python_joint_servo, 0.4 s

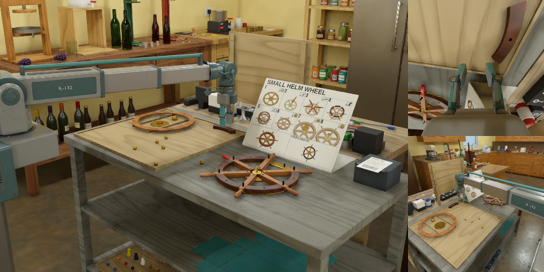R joints 13 88 206 206 0 -88 65, 898 -193 77, -1 -1 -100, 98 20 -1, 40. Torso joints 606. Camera -557 -1486 703, 67 66 -33, 70 -72 0
arm.servo_j([0.222, 1.535, 0.206, 0.206, -0.008, -1.541, 1.143])
arm.gripper.move(0.040)
torso.move(0.606)

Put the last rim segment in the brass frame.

arm.servo_j([0.152, 1.525, 0.230, 0.230, 0.000, -1.528, 1.394])
